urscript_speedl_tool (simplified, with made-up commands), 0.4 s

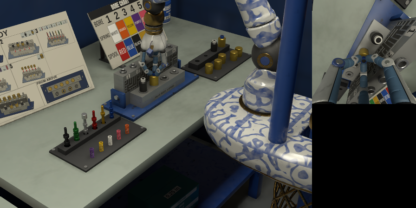R -13 828 1592, -1 100 1, -79 -1 62, 10, tips 0 -14 146, 12 6 146, -11 5 146. Base. Camera 938, 0 52 86, 100 1 0

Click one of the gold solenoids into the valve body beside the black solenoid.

speedl(in_tool([0.000, 0.000, -0.014, 0.00, 0.00, 0.00]), a=5)
rq_move(254)
set_thumb([0.000, -0.018, 0.010])
set_index([0.025, 0.014, 0.018])
set_middle([-0.026, 0.011, 0.017])
set_base([0.000, 0.000, 0.000])
